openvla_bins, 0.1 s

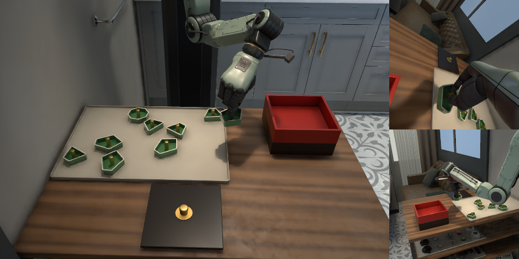R 115 -61 991, -19 75 64, -54 46 -70, 0, tips 20 42 149, 21 70 150, 8 54 76, -14 51 67. Camera 707, 0 -79 -62

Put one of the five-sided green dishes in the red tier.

147 127 126 127 132 131 0 128 128 128 128 128 128 128 128 128 128 128 128
